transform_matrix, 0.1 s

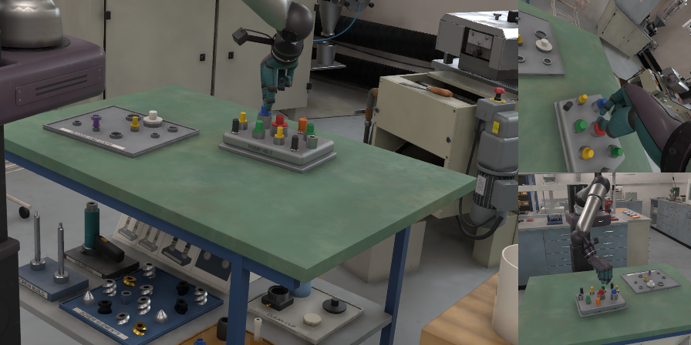R 693 -94 111, 3 2 -100, 77 63 4, 0, tips 16 37 122, 17 55 123, 7 43 72, -10 40 64, -21 39 58. Base. Camera -863 -917 621, 82 44 -36, 49 -87 7
matrix: -0.635 0.772 0.033 0.693 0.772 0.635 0.020 -0.094 -0.006 0.038 -0.999 0.111; gripper: 0.000; thumb: 0.016 0.037 0.122; index: 0.017 0.055 0.123; middle: 0.007 0.043 0.072; ring: -0.010 0.040 0.064; little: -0.021 0.039 0.058
base: 0.000 0.000 0.000

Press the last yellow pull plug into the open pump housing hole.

matrix: -0.725 0.689 0.019 0.665 0.689 0.724 0.029 -0.021 0.007 0.034 -0.999 0.105; gripper: 0.009; thumb: 0.015 0.030 0.125; index: 0.016 0.064 0.126; middle: 0.006 0.044 0.075; ring: -0.010 0.040 0.067; little: -0.021 0.039 0.060
